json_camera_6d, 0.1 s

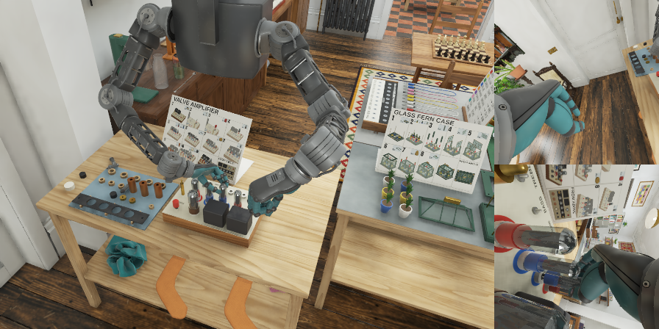R -99 92 1412, 68 73 5, 52 -53 67, 22, tips 14 29 124, 23 65 125, 6 66 125, -10 44 56. L 37 114 884, -8 77 63, 98 -5 19, 4, tips 15 -33 124, 16 -61 125, 7 -43 74, -10 -40 66. Base. Camera 1936, 3 -77 -63
{"right": {"position": [-0.099, 0.092, 1.412], "rotation": [-0.513, 0.427, 0.744, 0.523, -0.533, 0.666], "gripper": 0.022, "thumb": [0.014, 0.029, 0.124], "index": [0.023, 0.065, 0.125], "middle": [0.006, 0.066, 0.125], "ring": [-0.010, 0.044, 0.056]}, "left": {"position": [0.037, 0.114, 0.884], "rotation": [-0.182, -0.635, 0.751, 0.980, -0.053, 0.192], "gripper": 0.004, "thumb": [0.015, -0.033, 0.124], "index": [0.016, -0.061, 0.125], "middle": [0.007, -0.043, 0.074], "ring": [-0.010, -0.040, 0.066]}, "base": [0.000, 0.000, 0.000]}

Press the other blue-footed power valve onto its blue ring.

{"right": {"position": [-0.094, 0.093, 1.413], "rotation": [-0.503, 0.430, 0.750, 0.523, -0.540, 0.660], "gripper": 0.007, "thumb": [0.019, 0.068, 0.105], "index": [0.020, 0.045, 0.117], "middle": [0.005, 0.046, 0.116], "ring": [-0.010, 0.044, 0.056]}, "left": {"position": [0.037, 0.114, 0.883], "rotation": [-0.182, -0.635, 0.751, 0.980, -0.053, 0.192], "gripper": 0.005, "thumb": [0.015, -0.033, 0.124], "index": [0.015, -0.060, 0.125], "middle": [0.007, -0.043, 0.074], "ring": [-0.010, -0.040, 0.066]}, "base": [0.000, 0.000, 0.000]}
